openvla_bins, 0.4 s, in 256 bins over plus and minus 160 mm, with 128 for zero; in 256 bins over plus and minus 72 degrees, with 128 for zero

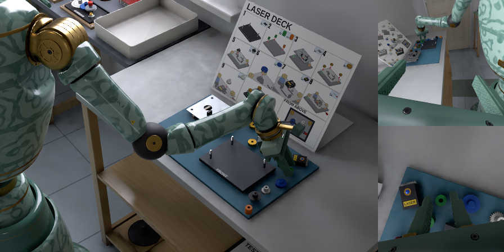R 270 111 1647, 44 76 48, -29 63 -72, 29. L -466 -324 1814, 72 59 -36, -68 70 -21, 110. Base. Camera 1195, 0 -76 -65

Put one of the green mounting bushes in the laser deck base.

130 131 130 128 128 128 68 128 128 128 128 128 128 255 128 128 128
